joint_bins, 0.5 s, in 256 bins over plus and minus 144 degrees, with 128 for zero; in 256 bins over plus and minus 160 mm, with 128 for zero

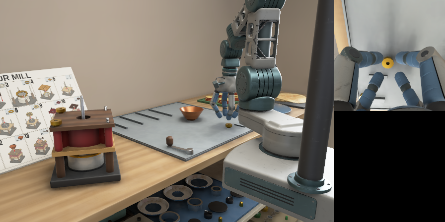R joints 27 7 -8 142 -1 47 8, 400 -204 68, 1 1 -100, 74 -67 0, 38, tips 0 -28 157, 29 0 157, 0 28 158, -29 0 157. Torso joints 583. Base. Camera -265 817 397, 68 -69 -26, -71 -70 0

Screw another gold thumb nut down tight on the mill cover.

129 128 129 128 128 128 127 60 128 128 128 128 128 128 128 128 128 128 128 128 128 128 128 128
